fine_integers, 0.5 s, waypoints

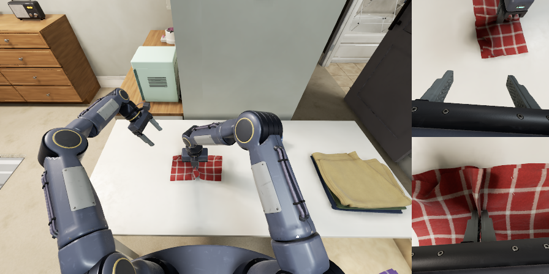R 536 49 814, 4 0 -100, 1 -100 0, 2. L 626 234 930, -11 -52 -85, -98 21 0, 86. Base. Head 0 49. Camera 52 2 1577, 66 0 -75, 0 -100 0
53605,4935,81384,-31392,-180,-560,234,62595,23396,92965,16779,-20700,4780,8607,0,0,0,10,8486

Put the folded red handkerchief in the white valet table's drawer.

53576,4811,83792,-31399,-191,-535,184,62613,23402,92956,16779,-20699,4778,8607,1,0,2,3,8486
